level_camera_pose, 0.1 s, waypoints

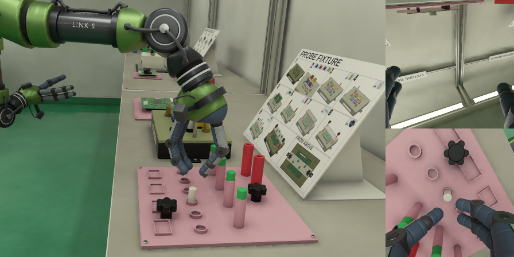R 21 257 638, -2 100 1, -93 -3 37, 17, tips 0 -18 146, 12 17 147, -12 17 147. L -413 245 1276, 86 -31 41, -47 -14 87, 126, tips 0 75 145, 12 -74 147, -12 -74 147. Base. Camera 325, 2 28 96, 100 -6 0
R505564409498600501407497537017t500500500i500500500m500500500 L397561569586469541453486587126t500500500i500500500m500500500 B500500500

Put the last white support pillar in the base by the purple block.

R505565407498600501407498536018m500501500 L397562569
